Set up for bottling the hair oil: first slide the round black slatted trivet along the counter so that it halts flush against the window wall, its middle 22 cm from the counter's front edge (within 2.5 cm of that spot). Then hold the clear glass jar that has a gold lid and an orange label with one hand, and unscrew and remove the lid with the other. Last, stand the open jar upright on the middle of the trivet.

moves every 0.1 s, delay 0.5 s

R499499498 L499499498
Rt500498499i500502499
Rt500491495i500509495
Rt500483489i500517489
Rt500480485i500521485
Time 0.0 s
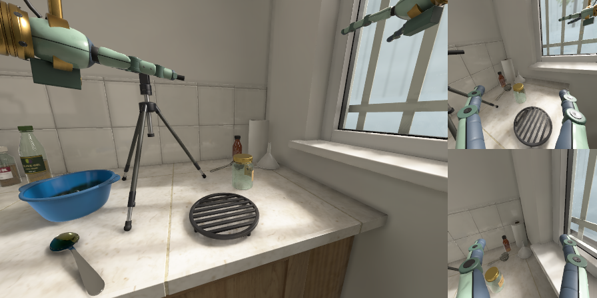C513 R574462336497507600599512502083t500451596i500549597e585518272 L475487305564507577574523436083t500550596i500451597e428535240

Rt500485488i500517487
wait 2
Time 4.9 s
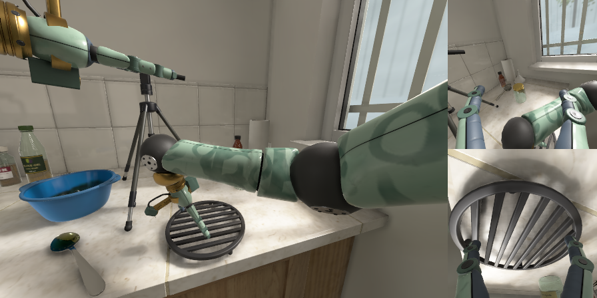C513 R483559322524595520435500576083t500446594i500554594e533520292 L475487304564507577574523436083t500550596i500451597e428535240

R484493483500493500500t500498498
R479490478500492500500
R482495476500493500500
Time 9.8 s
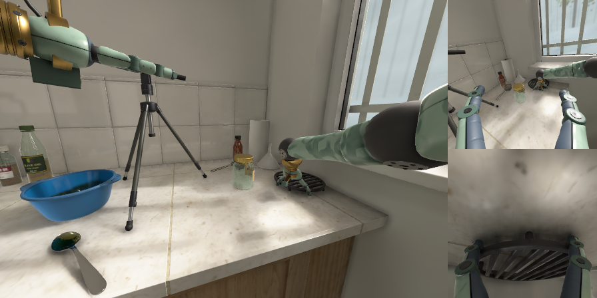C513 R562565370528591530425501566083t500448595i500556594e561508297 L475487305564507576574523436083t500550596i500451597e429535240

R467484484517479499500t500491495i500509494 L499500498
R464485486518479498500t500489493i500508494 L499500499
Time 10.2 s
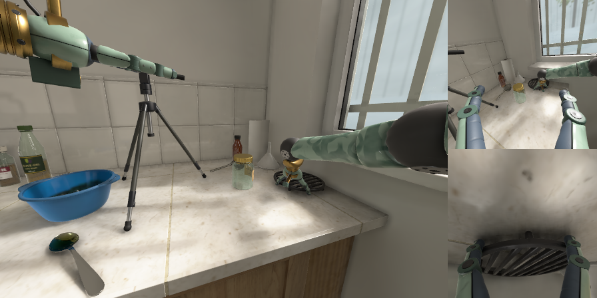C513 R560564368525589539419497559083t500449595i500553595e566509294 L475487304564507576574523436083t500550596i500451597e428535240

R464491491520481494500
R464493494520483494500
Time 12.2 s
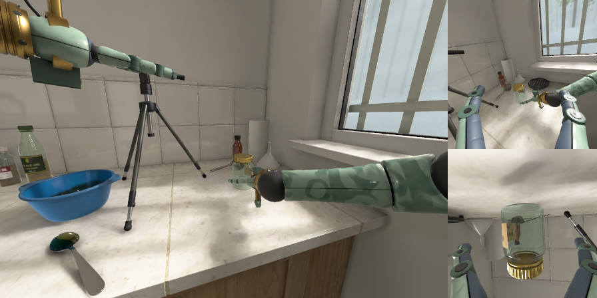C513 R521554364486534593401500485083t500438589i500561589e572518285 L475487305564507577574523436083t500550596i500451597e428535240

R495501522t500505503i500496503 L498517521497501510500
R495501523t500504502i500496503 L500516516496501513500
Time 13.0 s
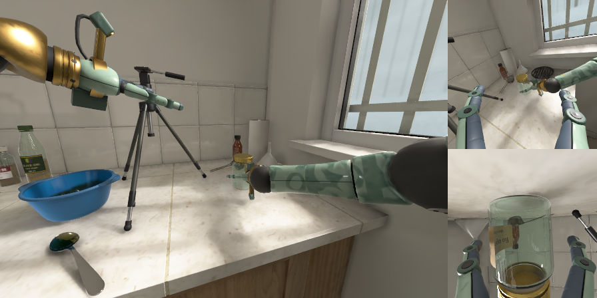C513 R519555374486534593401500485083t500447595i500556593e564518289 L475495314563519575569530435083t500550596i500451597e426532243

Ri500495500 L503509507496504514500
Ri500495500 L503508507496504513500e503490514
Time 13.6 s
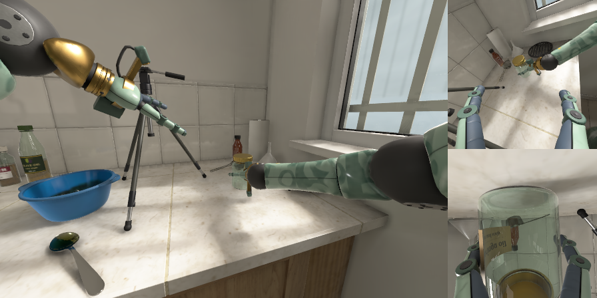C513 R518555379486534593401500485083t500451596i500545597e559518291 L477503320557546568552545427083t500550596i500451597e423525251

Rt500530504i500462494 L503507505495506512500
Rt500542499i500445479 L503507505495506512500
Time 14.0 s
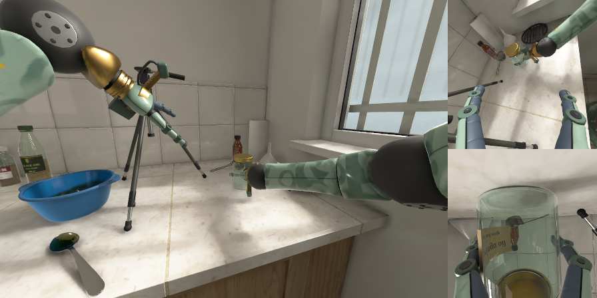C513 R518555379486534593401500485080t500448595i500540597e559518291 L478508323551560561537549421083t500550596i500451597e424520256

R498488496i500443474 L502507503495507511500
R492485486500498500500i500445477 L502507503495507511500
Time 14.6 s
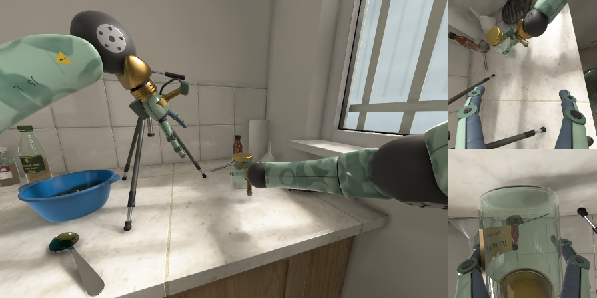C513 R518553379486534593401500485071t500457597i500539597e560518291 L480513327539579547513546412083t500550596i500451597e427512264

R474499462501494500500 L502507502493508510500
R474498463501494500500 L502507502493508510500
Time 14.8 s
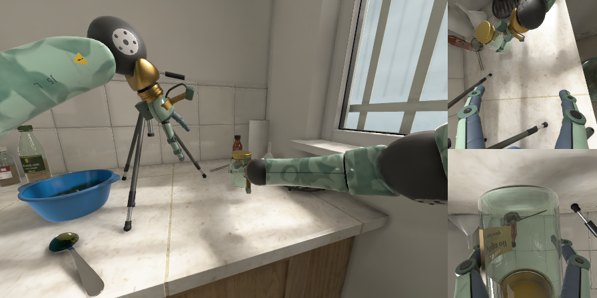C513 R515550375484534593401500483071t500457597i500539597e562517291 L480515328535584542504543410083t500550596i500451597e428510267

R474499463500494500500 L502507501493508509500
R474499462500494500500 L502507500493508509500
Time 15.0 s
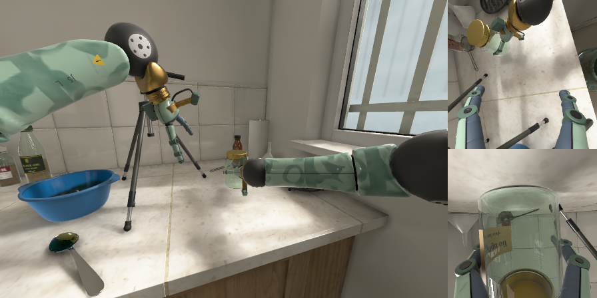C513 R510549368480534592402500479071t500457597i500539597e565516290 L481517329530588536496539408083t500550596i500451597e430507269

R474499462500494500500 L501507500493508509500e512486509
R475499463500494500500 L501507500492508508500e511483509
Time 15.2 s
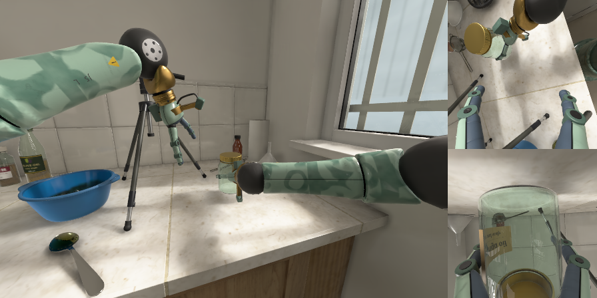C513 R505549360476534591403500475071t500457597i500539597e566517288 L481519329525592530488533407083t500550596i500451597e432505271

R476499466500494500500 L502507500492508508500e513484508
R482499474500496500500 L501507500493508507500e514488507
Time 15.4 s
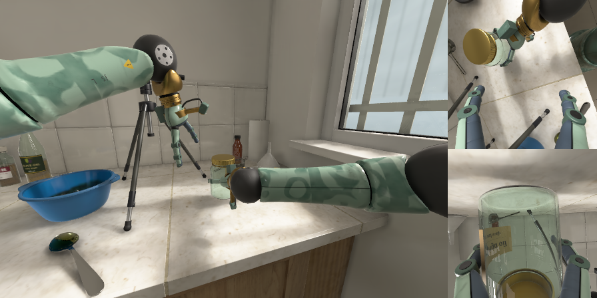C513 R499549353472534590405500470071t500457597i500539597e566519287 L482521330519595523480527406083t500550596i500451597e435502273

R488498483501497500500 L501506499493507506500e514489506
R494499491 L501504498495505505500e511490505
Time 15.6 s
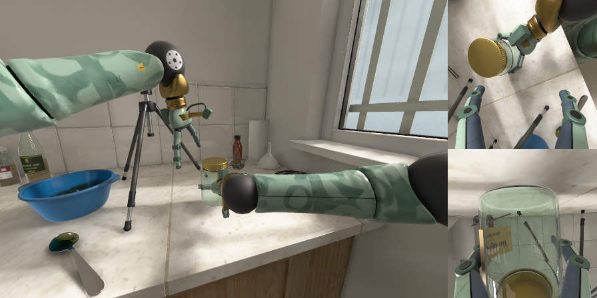C513 R493549344468534588406500466071t500457597i500539597e565521285 L482523330514598517472520406083t500550596i500451597e437501275

R498499496 L500501498497503503500e507493503
hold
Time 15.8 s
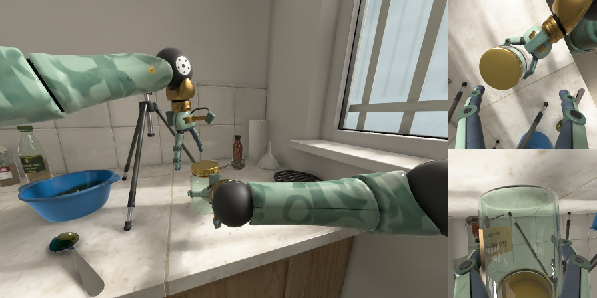C513 R488549337464534587408500462071t500457597i500539597e564523284 L482524330509599510466512407083t500550596i500451597e440497277

hold
hold
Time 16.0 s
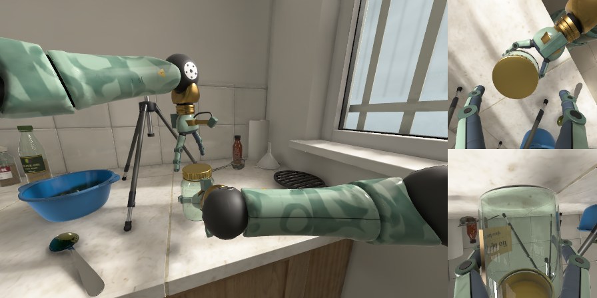C513 R484549332462534586409500459071t500457597i500539597e562525284 L482526331504600504460505409083t500550596i500451597e442494278

hold
hold
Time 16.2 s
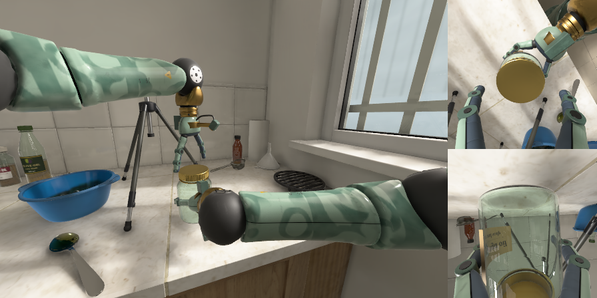C513 R483549331461534586409500458071t500457597i500539597e561526283 L483527330500600501456501410083t500550596i500451597e445492279

L499499497
hold
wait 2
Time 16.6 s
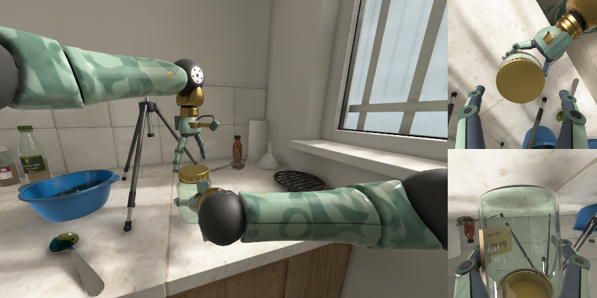C513 R483549331461534586409500458071t500457597i500539597e561526283 L483527330500600500456500410083t500550596i500451597e445492280

L500509499t500495500i500505500
Rt500537497i500444476 L501517500
L500515500t500495500i500505500
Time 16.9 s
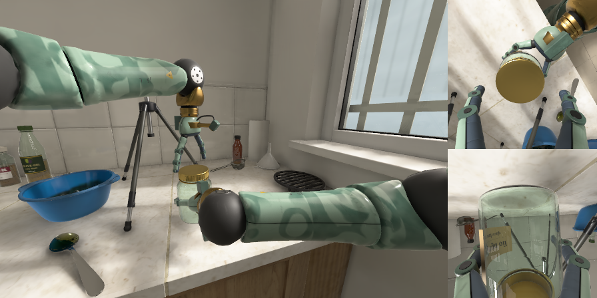C513 R483549331461534586409500458071t500457597i500539597e561526283 L483527330500600500456500410083t500550596i500451597e445492279

L500509499t500496500i500504500
L499504498t500496500i500504500
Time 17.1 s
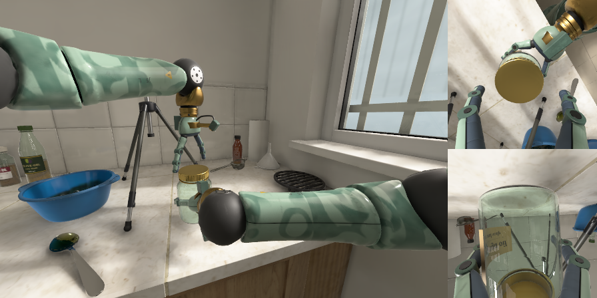C513 R483549331461534586409500458071t500457597i500539597e562526283 L483527330500600500456500410083t500550596i500451597e445492279

Li500504500
L499499498t500497500i500504500
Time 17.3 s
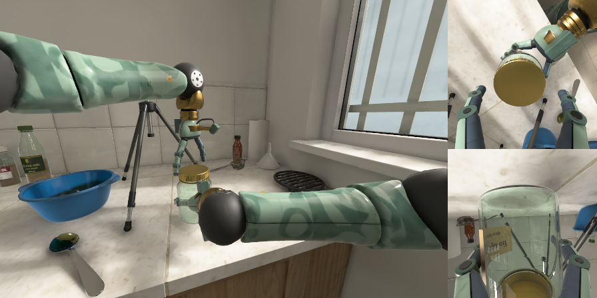C513 R483549331461534586409500458071t500457597i500539597e562526283 L483530330500600500456500410082t500547597i500454597e445492279

Li500504500
Lt500497500i500499500
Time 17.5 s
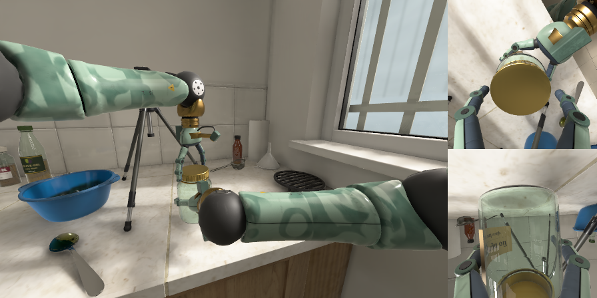C513 R483549331461534586409500458071t500457597i500539597e562526283 L483533331500600500456500410076t500544597i500456597e446494279

hold
Lt500497500i500499500
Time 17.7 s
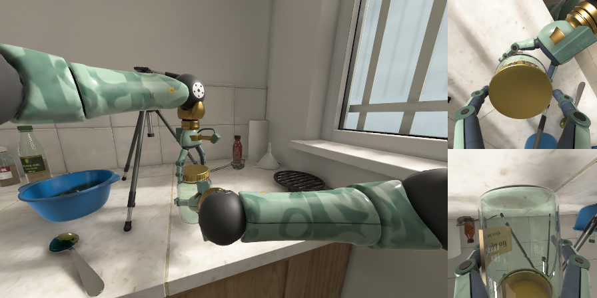C513 R483549331461534586409500458071t500457597i500539597e562526283 L483534331500600500456500410071t500541597i500459597e446495279

Ri500443475 L499499498500499500500
L499499498500494500500t500494500i500513501
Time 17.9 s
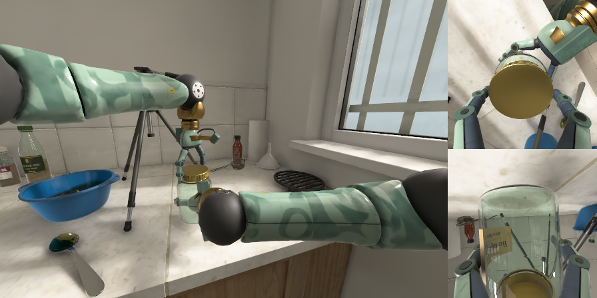C513 R483549331461534586409500458071t500457597i500539597e562526283 L483534331500600500456500410068t500540597i500460597e446495279

L500499498500486500500t500479498i500536496
L500499499500476500500t500466492i500552483
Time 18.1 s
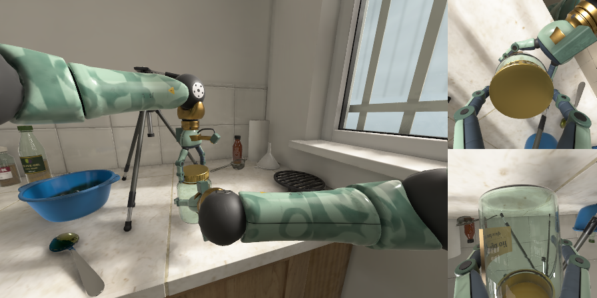C513 R483549331461534586409500458071t500457597i500539597e561526283 L483534331500600500456500410067t500538597i500460597e446495279

Ri500442473 L500499498500468500500t500462489i500553478
L500499498500458500500t500460487i500551477
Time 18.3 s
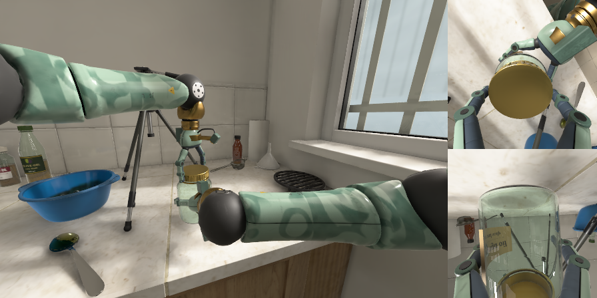C513 R483549331461534586409500458071t500457597i500539597e561526283 L483534331500600500456500410066t500537597i500459597e446495279

R498499498500501499500 L501499498500450500500t500460486
L501499498500446500500t500462488
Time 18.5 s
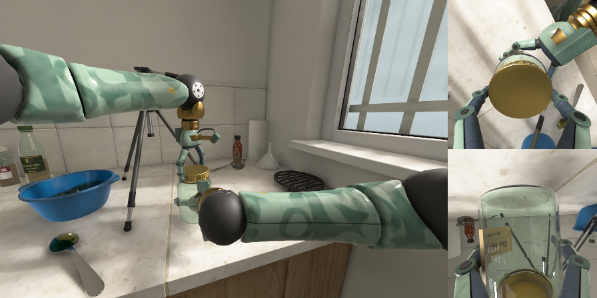C513 R483549331461534586409500458071t500457597i500539597e562526283 L483534331500600500462500407063t500536597i500461597e446495279

R498499498 L501498498501445500500
L501498499501446500500e505507499
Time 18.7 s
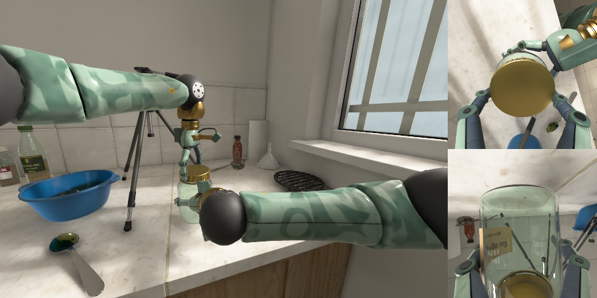C513 R483549331460534585409500458071t500457597i500539597e562526283 L483534331500600500481500402059t500536597i500465597e446495279

L500498499501446500500
L500499499500446500500
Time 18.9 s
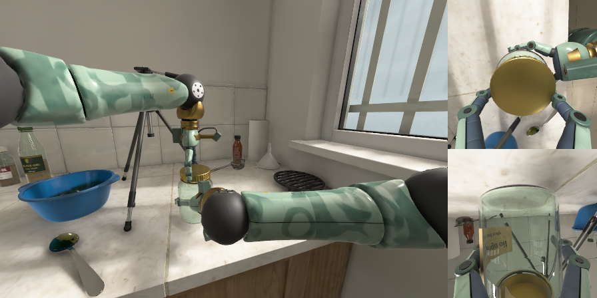C513 R483549331460534585410499457071t500456597i500538597e562525283 L483534331500600500513500401059t500535597i500465597e446495279

Ri500444475 L499499499500447500500
L499499499501447501500
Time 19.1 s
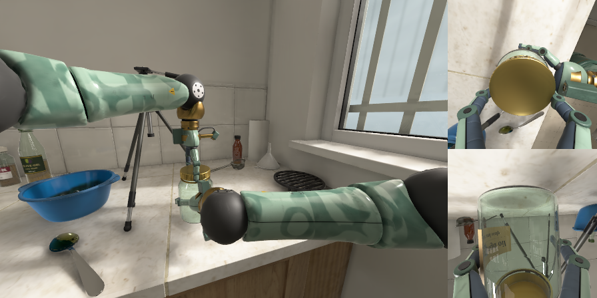C513 R483549331460534585409499458071t500456597i500538597e562526283 L483534330500600499551500414058t500534596i500465597e446496279

L499498499501446501500t500461487
L498498499500446501500e507506499
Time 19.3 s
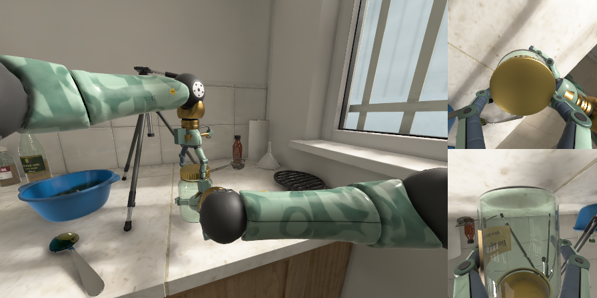C513 R483549331461534585409499458071t500456597i500538597e562525283 L483533330500600500580500440058t500535596i500465597e447497279

L498499498500447501500
L498499498500447501500t500462488
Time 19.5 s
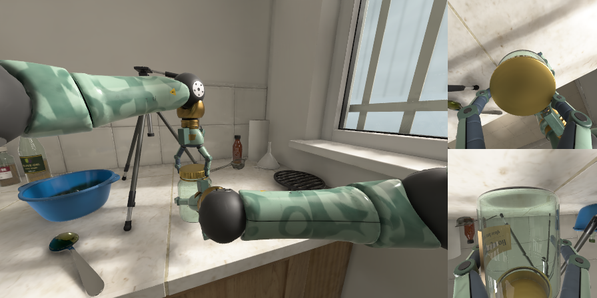C513 R483549331461534585409499458071t500456597i500538597e562526283 L483533330501600499597499476058t500535596i500465597e447498278

L498499498499446501500e502499501
L498499498499446501500
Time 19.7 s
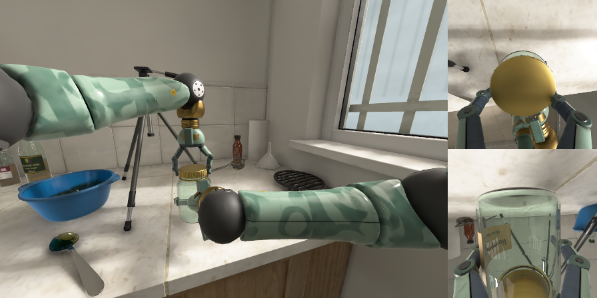C513 R483549331461534585409500458071t500456597i500538597e561526283 L483533331501600500599499515058t500535596i500466597e448499278

L497499498500446501500
Rt500535497i500442475 L497499498500446500500e500499500
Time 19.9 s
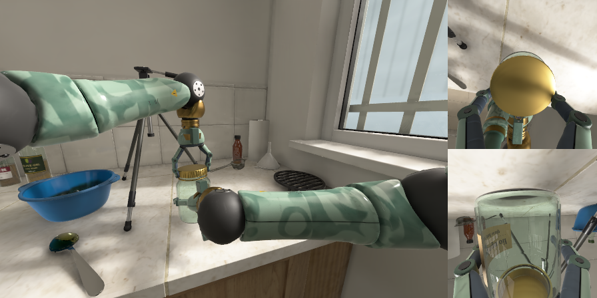C513 R483549331461534585409500458071t500457597i500539597e561526283 L483533331501600500585499553058t500535596i500466597e449501278

L497499498500446500500
L496499498500446501500e499498500
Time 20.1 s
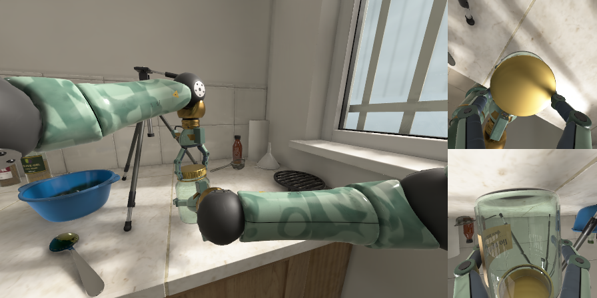C513 R483549331461534585409501458071t500457597i500539597e561526284 L483533331501600500559499581058t500535596i500466597e450502278

L497499498500446501500e500499500
L497498498500446500500e498498500
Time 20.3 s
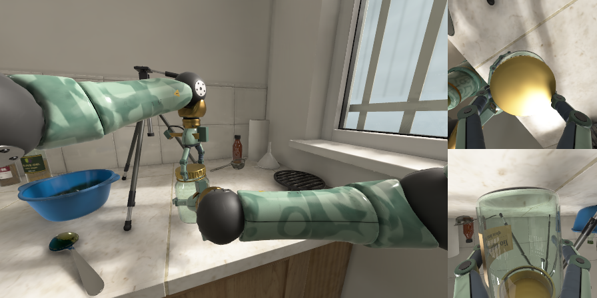C513 R482549331461534585409501458071t500458597i500540597e561526284 L484533331500600500523500597058t500535596i500466597e450502278

L497499497500446500500
R502499501 L497499497499447500500e500499500
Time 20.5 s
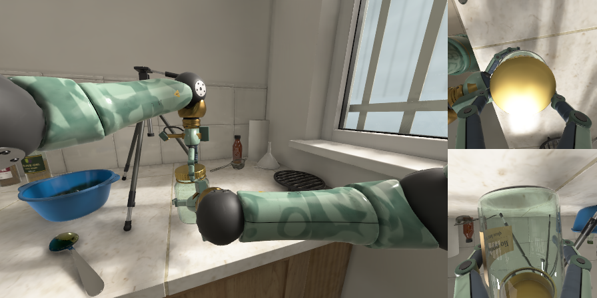C513 R482549330461534585409502458071t500458597i500540596e561526284 L484533331500600500493500600058t500535596i500466597e450502278

L498499497499447499500
L499499497500446499500
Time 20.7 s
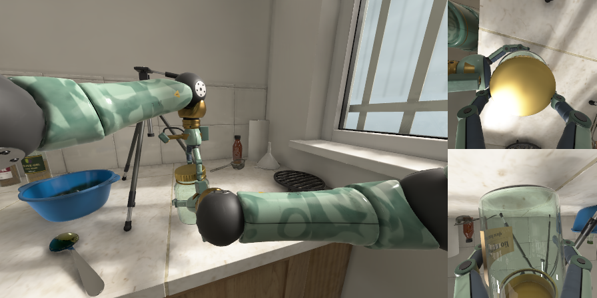C513 R482549330461534585409502458071t500459597i500541596e561526284 L483533331500600500446500584058t500534596i500465597e450502278

L499499497500448500500
Rt500534498i500439472 L499499498500458500500
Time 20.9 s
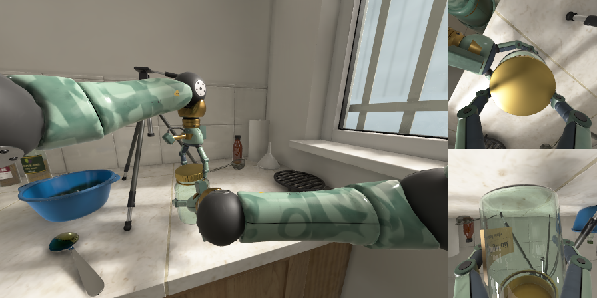C513 R483549330461534586409502458071t500459597i500540596e561526283 L483533331500600501418499557058t500534596i500465597e450502278

L499498498500469500500
L499495498500483500500
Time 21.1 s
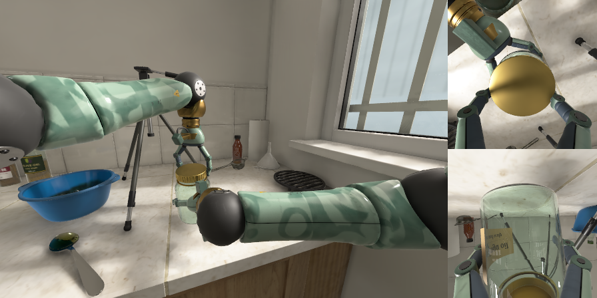C513 R483549330461534586409502458071t500458597i500540596e561526283 L483533331500600500402500521058t500534596i500465597e450502278

L500492498
L500494498
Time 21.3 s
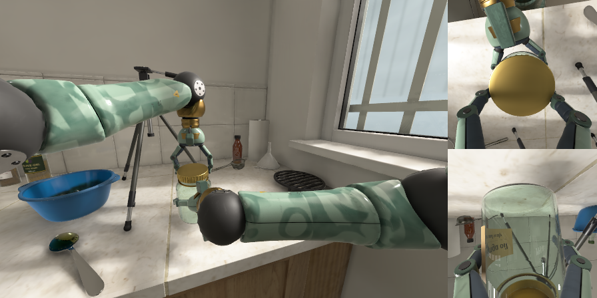C513 R483549331461534586409501458071t500458597i500540596e561526283 L483533331500600500402500481058t500534596i500465597e450503278

hold
hold
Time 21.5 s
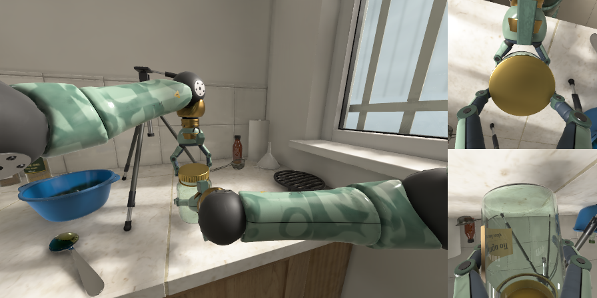C513 R483549331461534586409501459071t500458597i500540596e561526283 L483533331500600500411500454058t500534596i500465597e451504277

L499493498
R500499499 L498487497
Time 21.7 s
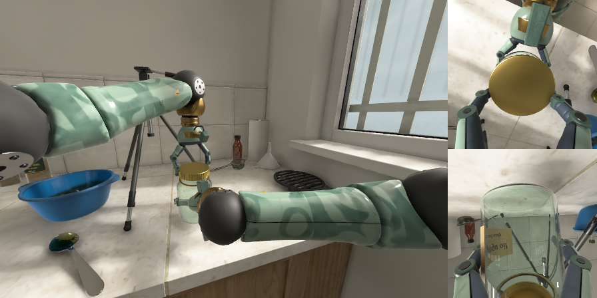C513 R483549331461534586409500459071t500457597i500539596e562526283 L483531331500600500416500445058t500534596i500465597e452504277

R506498503500502500500 L495484495
R514498507500504500500e507494502 L490484494500501500500
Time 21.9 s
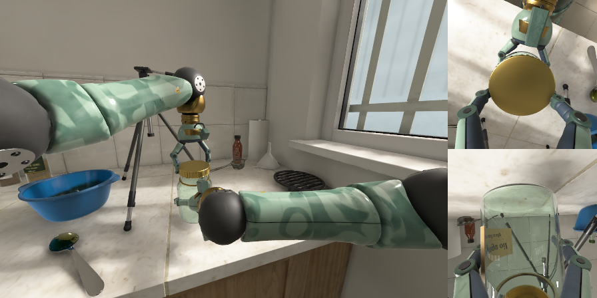C513 R483549331461534586409500459071t500457597i500539596e562526283 L483531331500600500416500445058t500534596i500465597e452503278

R526498514500508500500e513491502 L483490490500503500500e480496498
R537497521500511500500 L477496487500505500500e472498494
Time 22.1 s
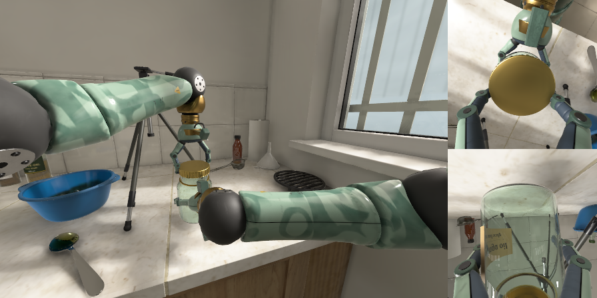C513 R483549331461534586409500459071t500457597i500539596e562526283 L483530331500600500416500445058t500534596i500465597e452503278

R542496524500512500500 L475500485500505500500e470500492
R544496524500513500500 L476503485500505500500e471500490
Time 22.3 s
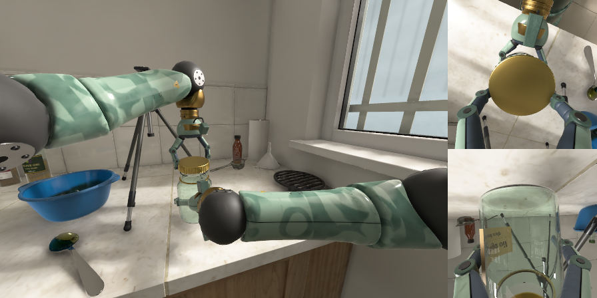C513 R484549331461534586409500459071t500457597i500539597e562526283 L482527330500600500416500446058t500534596i500465597e451502278

R545496525500513500500 L477509487500505500500e473500489
R545496525500513500500 L480516489500505499500e477502489
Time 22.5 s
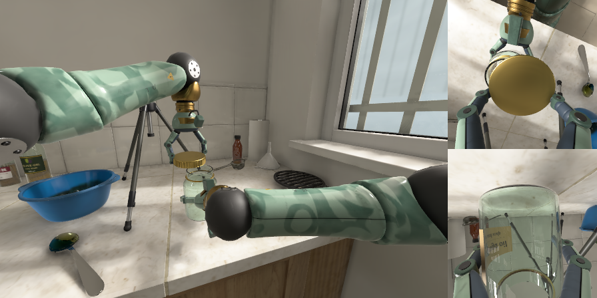C513 R486549333464534587408500461071t500457597i500539597e563525284 L481525330500600500416500446058t500534596i500465597e449501278

R544497525500513500500 L487523492500505499500
R544496526500513500500t500534498 L493527495500504500500
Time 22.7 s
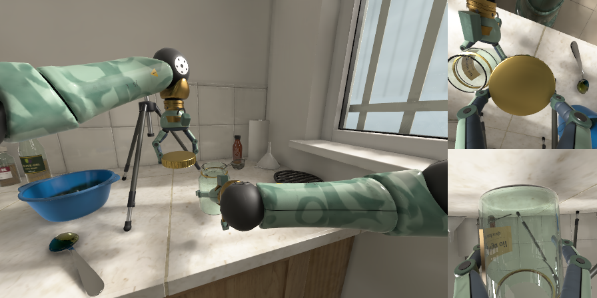C513 R497549339473534590404500471071t500457597i500539597e567523283 L475524326500600500413500450058t500534596i500465597e443501277

R544496526500513499500 L497529497500503500500
R544496525501513499500 L499530498500503500500
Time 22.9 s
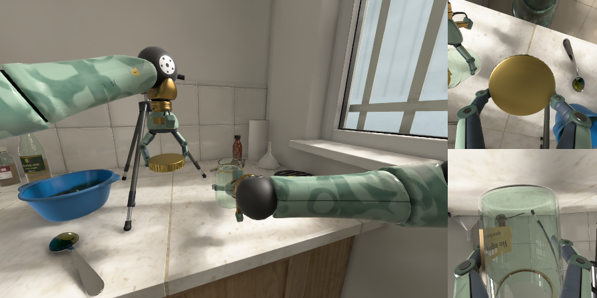C513 R507548344482534592402500481071t500457597i500539597e572520283 L470525324500600500412500453058t500534596i500465597e437501275

R544496525501513500500 L500530498500503500500
R543496524500513500500 L500529499500503500500
